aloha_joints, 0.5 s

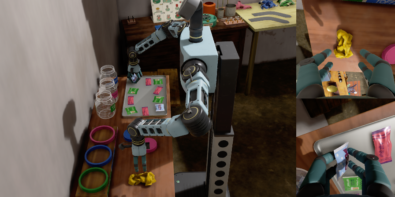R joints 44 70 -75 73 -97 58 21, 419 -494 18, 0 0 -100, -96 29 0, 6, tips 19 -11 130, 19 11 130, -19 11 130, -19 -10 129. L joints 56 91 -85 121 -106 65 -52, 334 382 116, 0 0 -100, 6 -100 0, 66, tips 19 41 131, 19 -41 131, -19 -41 131, -19 41 131. Torso joints 877. Base. Camera 204 1458 1272, 6 -81 -59, -100 -3 -6
[0.976, 1.585, -1.491, 2.115, -1.854, 1.132, -0.914, 0.59, 0.019, 0.041, 0.131, 0.019, -0.041, 0.131, -0.019, -0.041, 0.131, -0.019, 0.041, 0.131, 0.770, 1.213, -1.317, 1.282, -1.699, 1.012, 0.368, 0.05, 0.019, -0.011, 0.130, 0.019, 0.011, 0.130, -0.019, 0.011, 0.130, -0.019, -0.010, 0.129, 0.877, 0.000, 0.000, 0.000]

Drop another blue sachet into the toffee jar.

[0.976, 1.585, -1.491, 2.114, -1.853, 1.132, -0.914, 0.60, 0.019, 0.041, 0.131, 0.019, -0.041, 0.131, -0.019, -0.042, 0.131, -0.019, 0.041, 0.131, 0.887, 1.269, -1.280, 1.429, -1.797, 1.199, 0.398, 0.00, 0.019, -0.007, 0.129, 0.019, 0.005, 0.128, -0.019, 0.006, 0.128, -0.019, -0.005, 0.128, 0.877, 0.000, 0.000, 0.000]
